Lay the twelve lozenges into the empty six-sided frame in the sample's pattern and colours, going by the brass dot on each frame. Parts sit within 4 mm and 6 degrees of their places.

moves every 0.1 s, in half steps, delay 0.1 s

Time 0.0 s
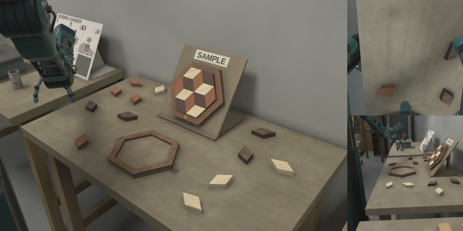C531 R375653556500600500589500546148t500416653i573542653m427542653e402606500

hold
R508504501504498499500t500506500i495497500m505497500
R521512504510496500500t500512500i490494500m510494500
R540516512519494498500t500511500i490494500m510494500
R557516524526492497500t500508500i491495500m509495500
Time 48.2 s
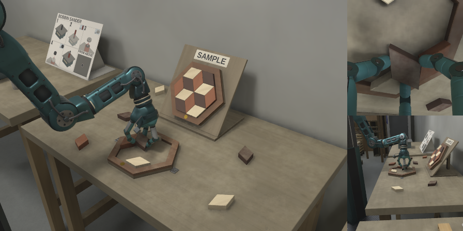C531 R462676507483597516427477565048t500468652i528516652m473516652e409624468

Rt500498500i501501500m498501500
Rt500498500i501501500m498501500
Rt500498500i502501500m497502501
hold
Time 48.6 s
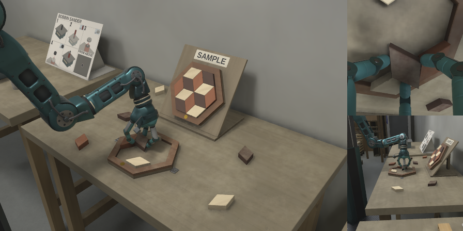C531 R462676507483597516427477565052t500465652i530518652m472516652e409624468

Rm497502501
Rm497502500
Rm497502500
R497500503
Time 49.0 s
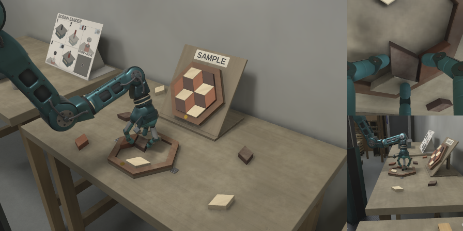C531 R462676507483597516427477565056t500464652i532518653m469518652e409624468

R496500507
R494500510m498501500
R494500510m499501500
R495500506
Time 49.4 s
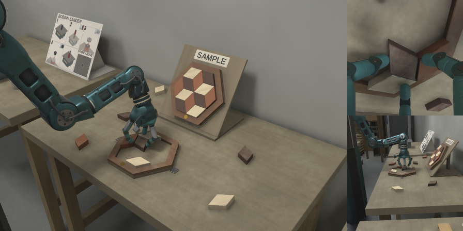C531 R461676509483597515427477565057t500464652i532518653m467519652e408624468

R497500503m501500500
R500496500
R501486498
R501478498
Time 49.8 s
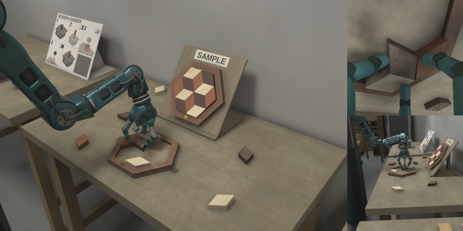C531 R461676509482597515427477565057t500464652i532518652m468519652e408624469

R501476498t500499500
R501482498
R500490500
Ri501501500m499500500
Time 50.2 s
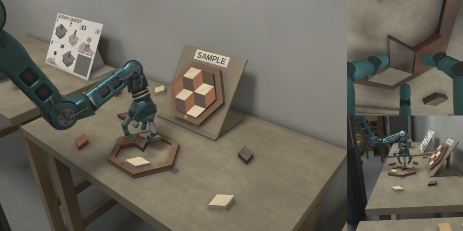C531 R461671509483597515427477565057t500463652i532518652m468519652e409624469

R500500500t500499500
hold
R501500498501498498500
R503500497502494494500
R504500495502488488500
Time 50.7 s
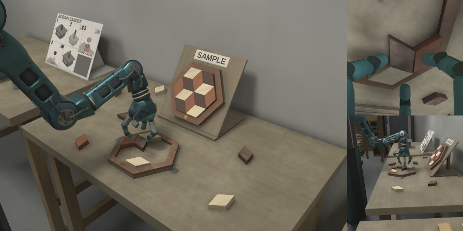C531 R461671509483597516426477564059t500462652i533519652m467519652e409624469

R504500493500482484500
R506500490501478480500
R507500488501474480500
R507500488500474479500
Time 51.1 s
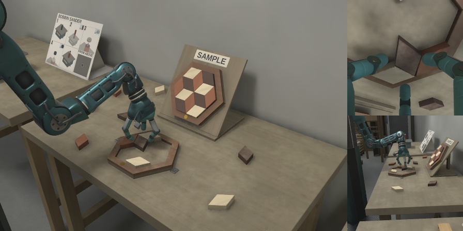C531 R462671507493599515416486552059t500462652i533519652m467519652e404626465

R507502488499474476500
R506504490498474477500
R506502490498476480500
R506502492499480483500
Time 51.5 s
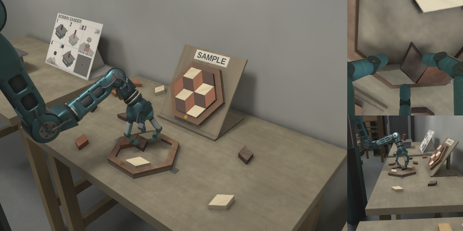C531 R464672505506599514406501535059t500462652i533519652m467519652e397628460

R505504494498486487500
R503506497499490492500
R501512498
R501516498
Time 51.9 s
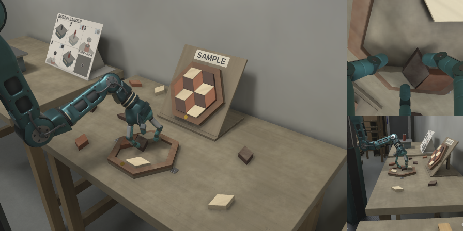C531 R465673503513598514404509525059t500462652i533519652m467519652e393629456

R500516500
R500514500
hold
hold
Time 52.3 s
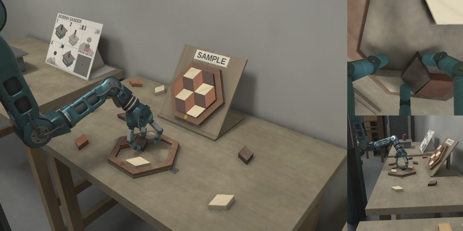C531 R466676503513598514404509525059t500462652i533519652m467519652e393629456

R503500503
R506500505
R508498506
R506500505
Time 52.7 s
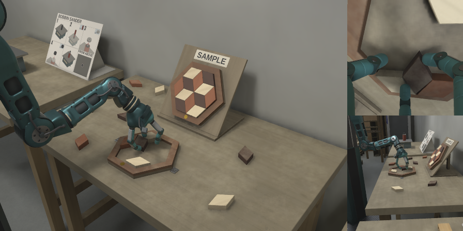C531 R466676504513598514404509525059t500462652i533519652m467519652e393629456

R503500503
R500496500
R497490497
R497486497
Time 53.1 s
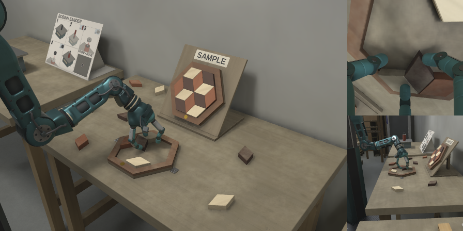C531 R467675505513598514404509525059t500462652i533519652m467519652e394629457

R498484499
R500484500
hold
hold
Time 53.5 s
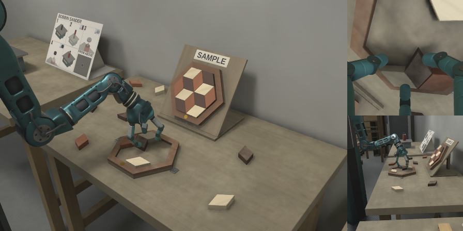C531 R467672504513598514404509525059t500462652i533519652m467519652e394629457

hold
R487496515498498499500t500496500i503502500m497502500
R473490532497494500500
R459486552496490502500
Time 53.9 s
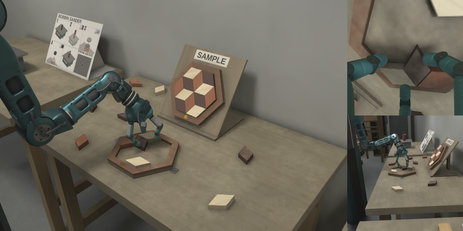C531 R465672506513598513403510524063t500460652i534520652m466520652e394629457

R449484564496488502500
R440480575496486502500
R435480581495486503500
R433480582495486503500
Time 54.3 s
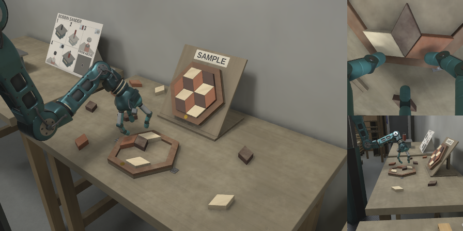C531 R453668521511599511402510515066t500458652i536521652m464521652e394628462

R433480582495484503500
R433478582495484503500
R433478582496484505500
R433478582496484505500
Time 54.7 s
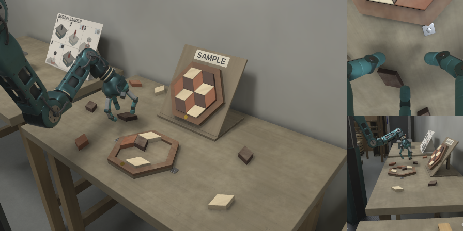C531 R439663538508599508400508503066t500458652i536521652m464521652e394625473

R435480581495486503500
R435480581496486502500
R433480582497484503500
R433478582496484505500
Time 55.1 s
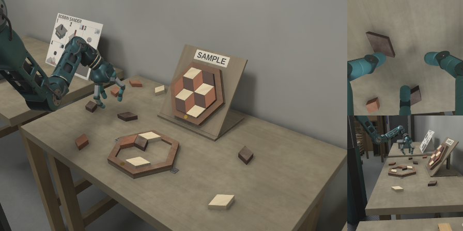C531 R424659556506600505401506492066t500458652i536521652m464521652e392620487

R433478582496484505500
R433478582496484505500
R435480581496484505500
R440480575497486503500
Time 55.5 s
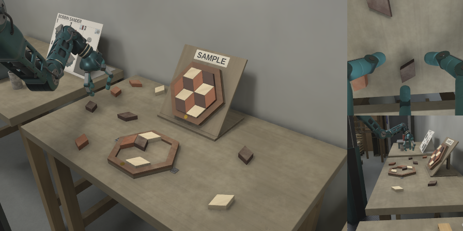C531 R410654574503600502402503480066t500458652i536521652m464521652e388610502

R447482566499488504500
R459486552499490504500
R469490537
R485494518500498500500
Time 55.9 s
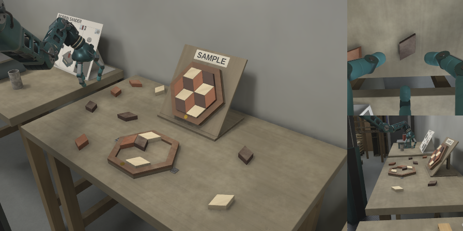C531 R399651587500600500404500472066t500458652i536521652m464521652e383597515

hold
hold
hold
hold
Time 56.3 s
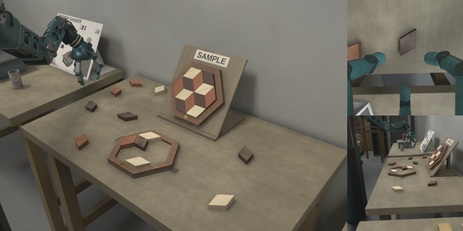C531 R398651588500600500404500471066t500458652i536521652m464521652e382594518

R500504500
R500516500e501516498
R500530500e501534498
R501544498e501546498
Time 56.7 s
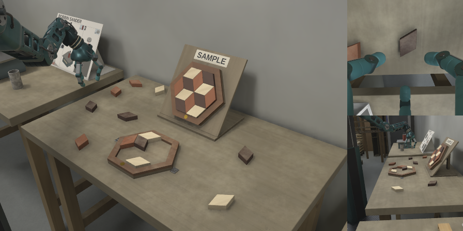C531 R398653588500600500404500471066t500458652i536521652m464521652e382595517

R500552500e501546498
R500556500e500546500
R500548500e500544500
R500542500e501544498
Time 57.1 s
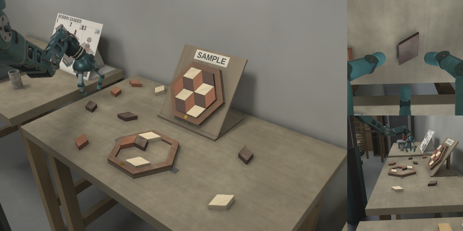C531 R398665588500600500404500471066t500458652i536521652m464521652e382605517

R500542500e501544498
R500544500e501544498
R500538500e501544498
R500524500e501538498
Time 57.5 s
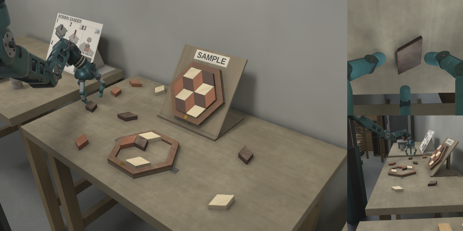C531 R398674588500600500404500471066t500458652i536521652m464521652e382614517

hold
hold
hold
hold
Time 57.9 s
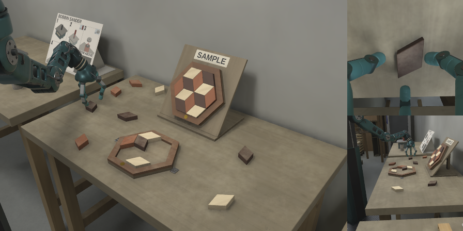C531 R398676589500600500404500471066t500458652i536521652m464521652e382619517

hold
R499514492500498500500t500503500i497498500m503498500
R499528486t500504500i496498500
R498530487500498500500i496498500m504498500
R497522495t500504500i496498500m504498500
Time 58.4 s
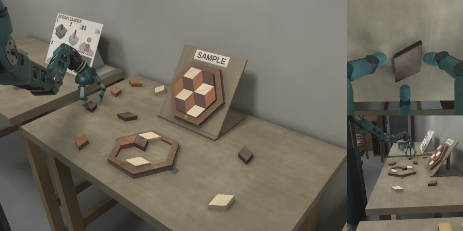C531 R398679587500600500404500470062t500461652i534519652m466520652e382621516

R500514497t500504500i496498500m504498500
Rt500504500i496498500m503498500
Rt500504500i496498500m503498500
Rt500504500i496498500m503498500
